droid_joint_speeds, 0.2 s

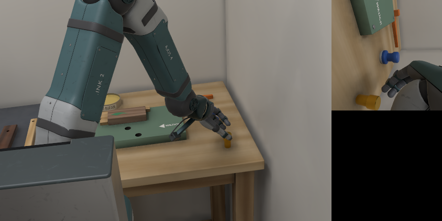R joints 41 26 129 -28 -55, 451 -361 55, 0 -65 -76, 100 0 0, 44, tips 15 17 125, 21 76 126, 4 77 125. Torso joints 639. Base. Camera -573 -188 700, 88 -1 -48, -6 -99 -9

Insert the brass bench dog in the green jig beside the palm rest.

[0.00, 0.18, -0.02, -0.16, 0.00, 0.64, 0.000, 0.006, 0.004, 0.000, -0.015, 0.000, 0.000, -0.025, 0.000, 0.000, 0.000, 0.000, 0.00]
